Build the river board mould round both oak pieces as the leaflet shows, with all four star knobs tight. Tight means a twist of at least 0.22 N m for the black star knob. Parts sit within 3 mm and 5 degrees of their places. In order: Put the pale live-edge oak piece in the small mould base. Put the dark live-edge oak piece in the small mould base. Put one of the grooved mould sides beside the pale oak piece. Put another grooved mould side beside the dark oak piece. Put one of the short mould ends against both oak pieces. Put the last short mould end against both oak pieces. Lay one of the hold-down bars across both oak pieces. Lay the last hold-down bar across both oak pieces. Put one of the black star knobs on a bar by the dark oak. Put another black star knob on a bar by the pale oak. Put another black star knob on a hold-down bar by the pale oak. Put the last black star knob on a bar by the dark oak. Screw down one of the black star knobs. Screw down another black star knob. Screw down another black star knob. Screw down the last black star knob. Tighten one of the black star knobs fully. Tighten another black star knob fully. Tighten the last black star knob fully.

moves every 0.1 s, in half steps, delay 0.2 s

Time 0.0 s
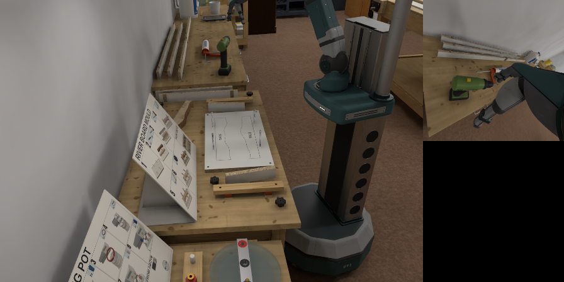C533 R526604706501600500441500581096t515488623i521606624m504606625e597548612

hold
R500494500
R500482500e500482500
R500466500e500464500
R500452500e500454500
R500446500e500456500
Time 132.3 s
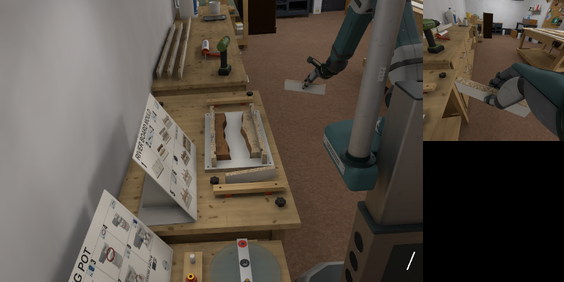C533 R590654594447581525543500590012t515533625i524560625m507560625e617539508

R384508494500478500500
R384508494501478502500
R386510494501480502500
R386510494500480500500
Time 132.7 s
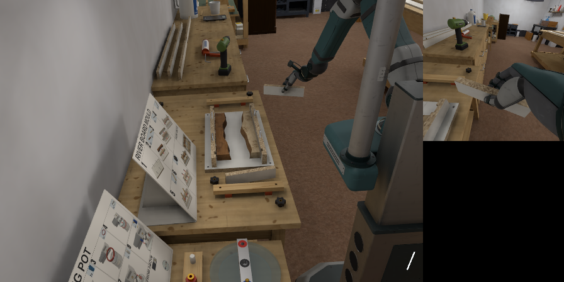C533 R566656593444582516527500596012t515533625i524560625m507560625e607544510

R385508493500480500500
R384508494501482502500t503525490i498491497m498485492
R386510494501482502500
R389510495500484500500
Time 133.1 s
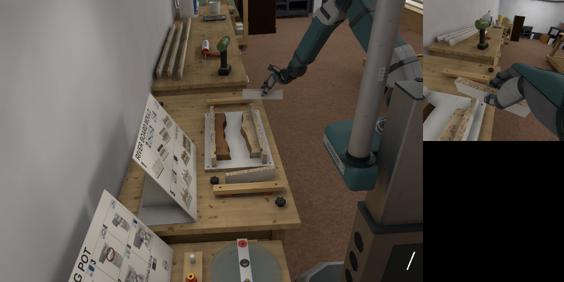C533 R542659592443582508513500599012t515533625i524560625m507560625e597550511

R396512494500486500500
R409516495501488502500
R435520496501492502500
R462520498501494502500
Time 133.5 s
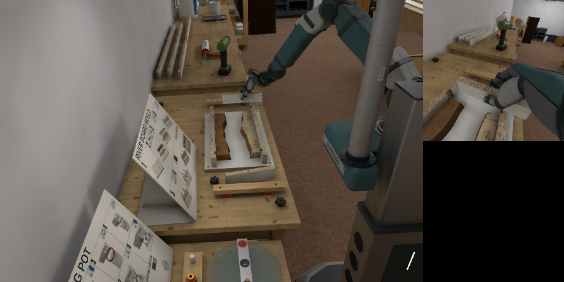C533 R519662590442582501502500600012t516533625i524561625m505559625e587558512

R484512499500498500500
hold
R500500500t501525490i498489496
hold
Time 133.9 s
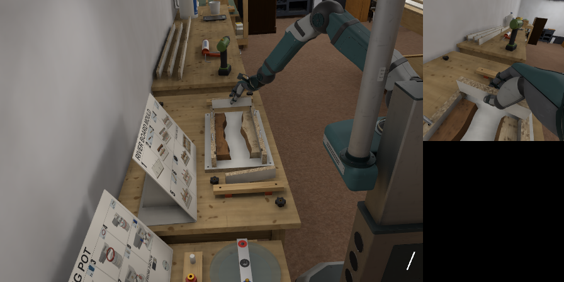C533 R512665590442582499498500600012t516533625i524561625m505559625e585561513

R500496497
R498486487501498502500
R495472474
R492460462501496502500
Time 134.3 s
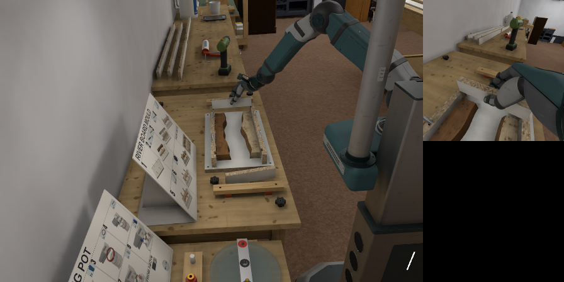C533 R512665590442582499498500600012t516533624i523561625m505559625e585560512

R490454456501494502500
R492460462
R493470470498496501500
R495484484t500525490
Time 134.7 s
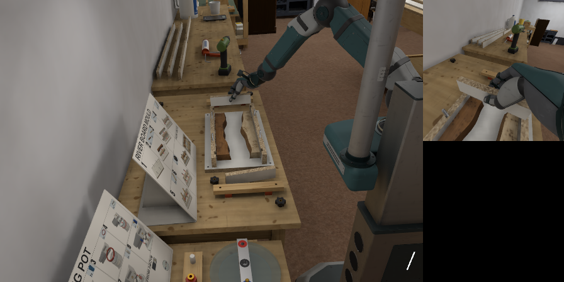C533 R510656582441581498495498600012t516533624i523561625m505559624e586553507

hold
hold
hold
B504500499
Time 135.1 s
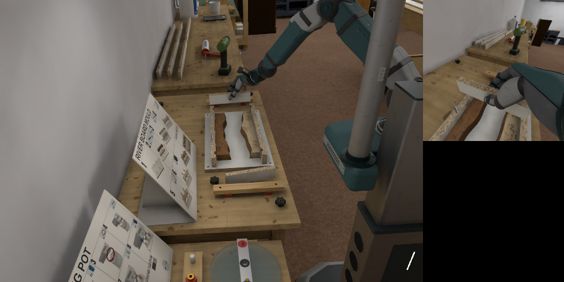C533 R510654579441581497494499600012t515533624i523560625m505559625e587551505

B517500495
R500500503 B532500491
B541500488
B540500489
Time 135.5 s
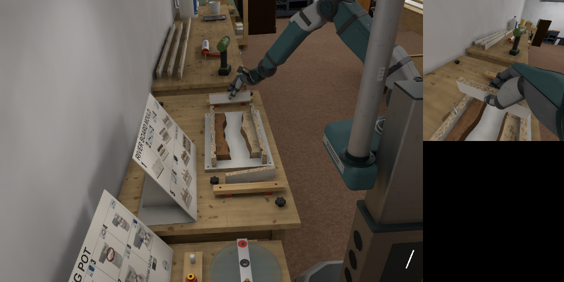C533 R511653583441581498495499600012t515533624i523560625m505559625e587551512

B529500491
B513500495
hold
hold
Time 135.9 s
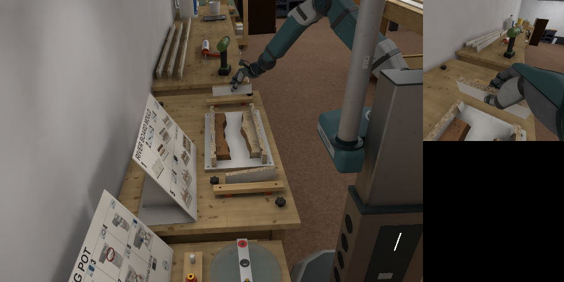C533 R514654603441581499497499600012t515533624i523560625m505559625e589551526

hold
R502502503500500500500
hold
hold
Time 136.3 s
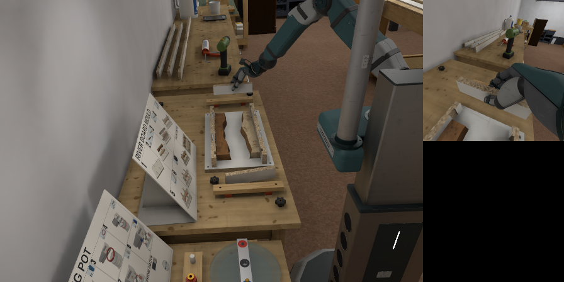C533 R515654602441581499497499600012t515533624i523560625m505559625e589551526

Rt499525490
hold
R500498500
R499502496
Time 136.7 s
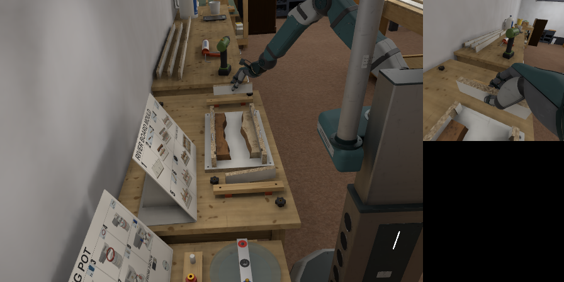C533 R515654602441581499497499600012t514533624i523560625m505559625e589551526

R498510484500498500500
R495522469501496502500
R492534456501494502500
R492542452500494503500
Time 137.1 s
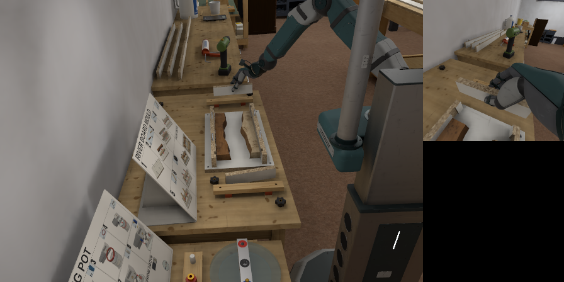C533 R514655600441581499496499600012t514533624i523560625m505559625e588551525

R493540463
R496532478500498500500
R497518490500498500500
hold
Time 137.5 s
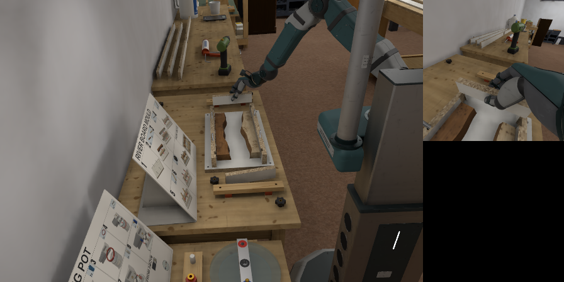C533 R513663592440580497493498600012t514533624i523560625m505559625e585554525

hold
hold
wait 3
R500498500
hold
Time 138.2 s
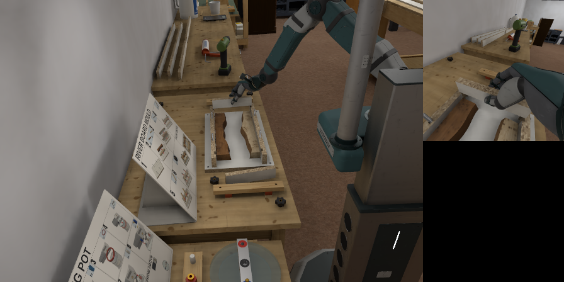C533 R512665591440580497493499600012t514533624i523560625m505559625e584555525

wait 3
R500500500498502501500
hold
R502502499497502500500
R502502499496502501500
hold
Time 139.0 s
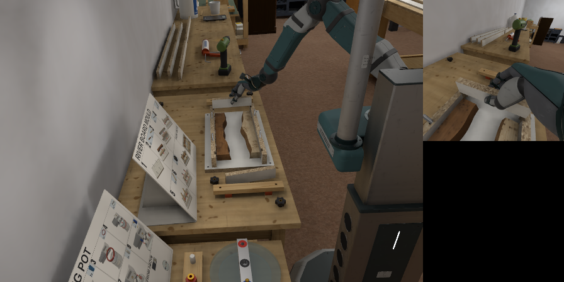C533 R512665591439579496493499600012t514533624i523560625m505559625e584555525

R501502502498502501500
R501504502498502501500
R502508499
R502508499
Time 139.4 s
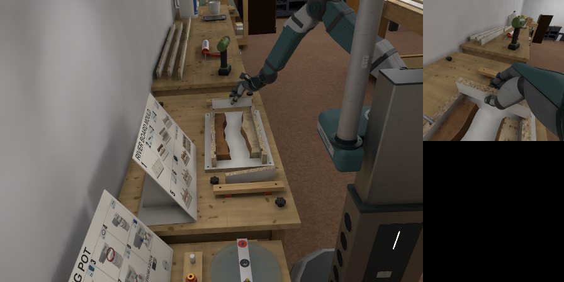C533 R512666591439579496495501600012t514533624i523560625m505559625e584555526

R500510500
R500510500
R500508500
hold
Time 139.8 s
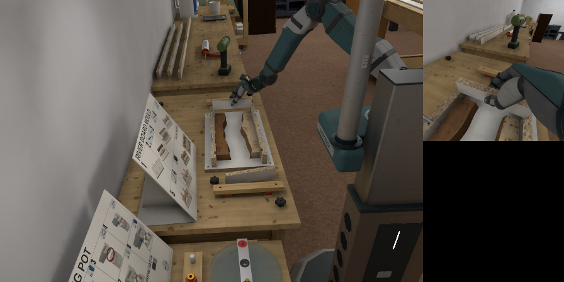C533 R512668591439579496495502600012t514533624i523560625m505559625e583556526

Rt501525490m500485492
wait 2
R502502499
R502506499
R500510500
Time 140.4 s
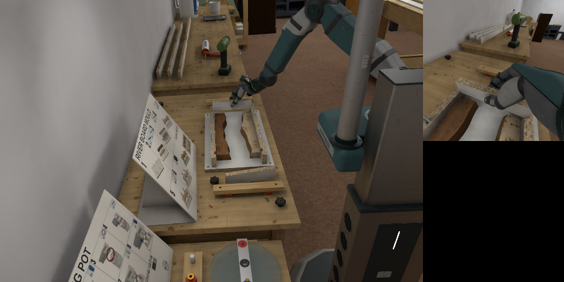C533 R512669591439579496495502600012t514533624i523560625m505559625e583557527

R500510500
R500510500
R502512499
R503512500
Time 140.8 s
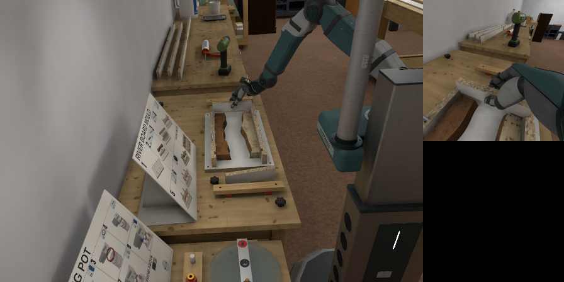C533 R512671591439579496495502600012t514533624i523560625m505559625e582558527

R501510502
R500510500
R500510500
R500512500
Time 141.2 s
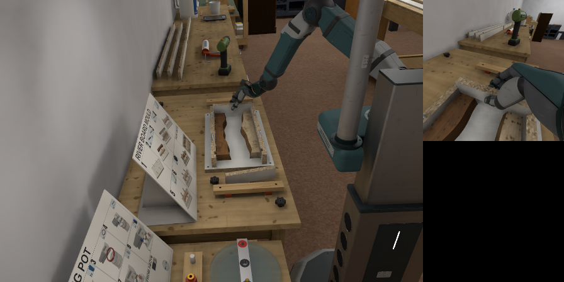C533 R513673591439579496495502600012t514532624i523560625m505559624e582560528

R500512500
R502510499
R502510499
R502510499
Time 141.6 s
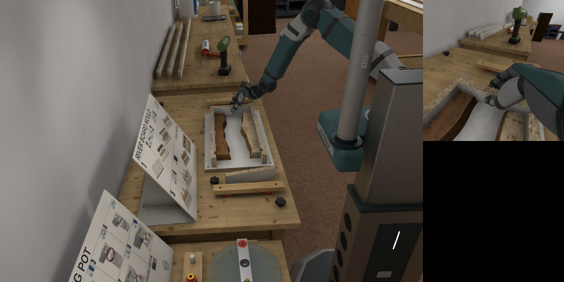C533 R512676591439579496495502600012t514532624i523560625m505559624e581562529

R500512500
R500508500
hold
hold
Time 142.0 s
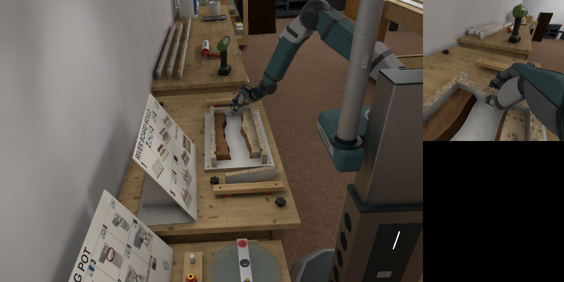C533 R513678591439579496495502600012t514532624i523560625m505559624e580563530

R500500500
hold
hold
hold
R500500500
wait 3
Rt502523491i499491497m500487493
Rt501511497i500496499m500494497
Rt500499500i500501500m500501500
Rt500497500i500503500m500502500
Rt500496500i500505500m500504500
Rt500493499i500508500m500508500
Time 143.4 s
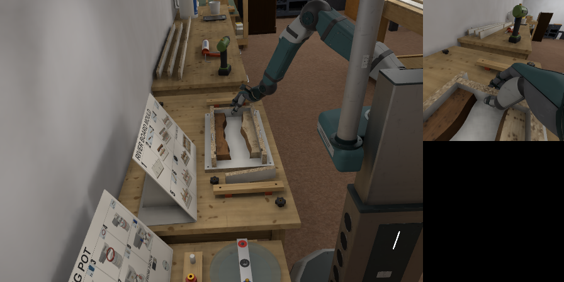C533 R513678591439579496495502600016t514530625i523561625m505561625e580563530

Ri500506501m500508501
Rt501497500m501505501
hold
R500490500
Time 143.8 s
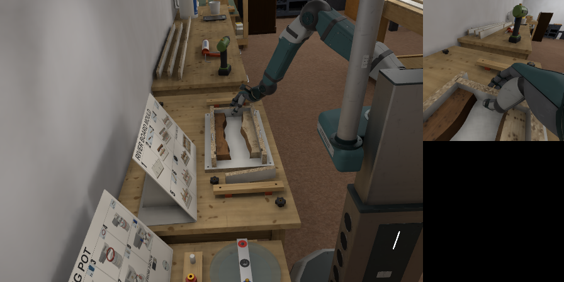C533 R512678591439579496495502600030t514524624i523568626m506569625e580563530

R502476499t501500500i501501500m500501500
R505462496
R509454496500498497500t500499500
R514454489501496494500
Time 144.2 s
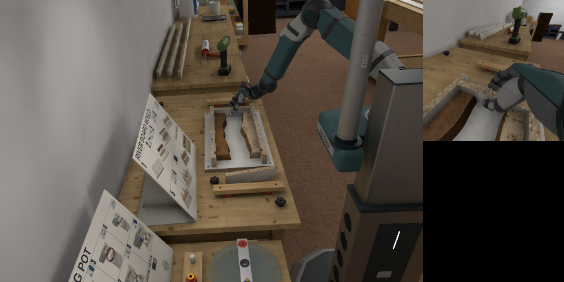C533 R513673590439579496495502600030t515524624i524569626m506569625e582560528

R523460483501494492500
R531460477503492488500
R536460471502490486500
R533464473502490486500
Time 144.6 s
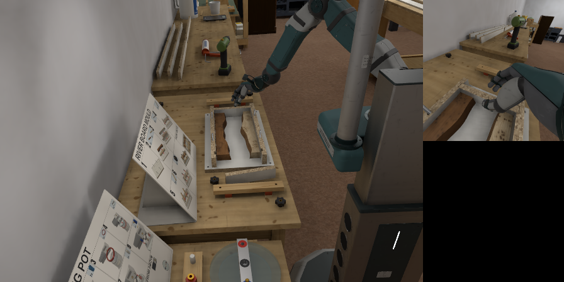C533 R518664587444583495492500600031t515524624i524570626m506570625e587551524

R525474479502492489500
R513486491
R505494496
R500498500499500498500
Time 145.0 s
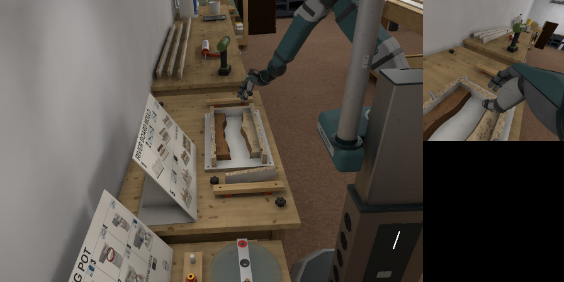C533 R524659583450587493486500599031t515524624i524570626m506570625e591544519

hold
hold
hold
B500500503
B500500509
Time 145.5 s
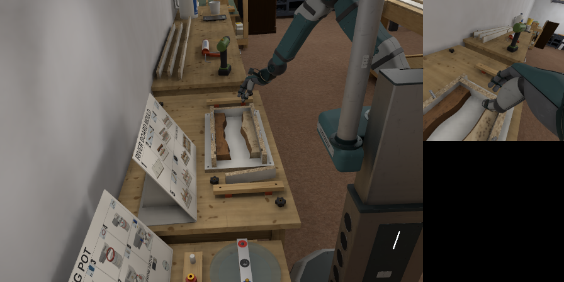C533 R523659583451587493486500599031t515524624i524570626m506570625e591544519

B500500511
B499500507
B494500501
R502500499 B485500500
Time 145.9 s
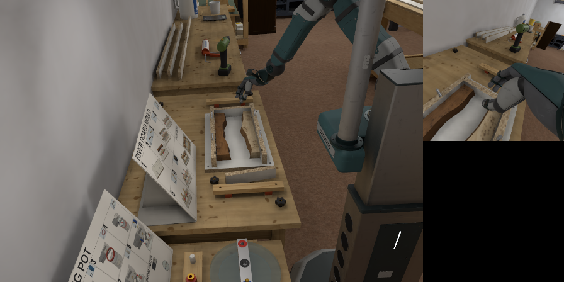C533 R521659580451587492484500599031t515524624i524570626m506570625e590544518

B474500500
B465500500
B457500500
B449500500
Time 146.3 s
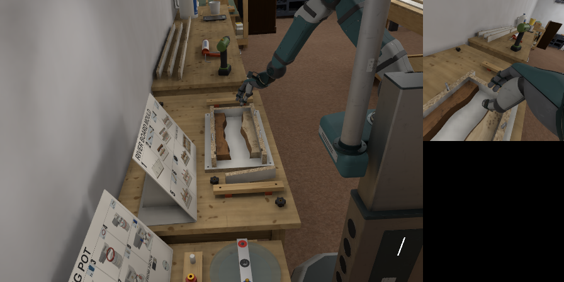C533 R521659570451587492484501599031t515524624i524570626m506570625e590544508

B443500500
B437500500
B433500501
B431500500
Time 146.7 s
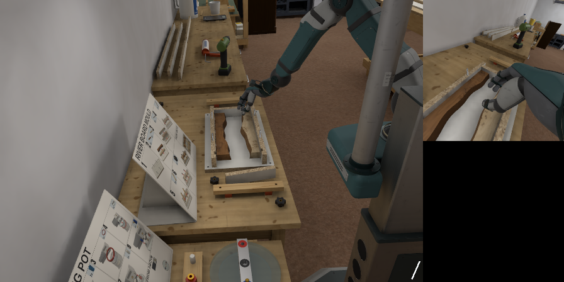C533 R521659547451587492484501599031t515524624i524570626m506570625e590544484

B430500500
B431500500
B432500500
B436500500
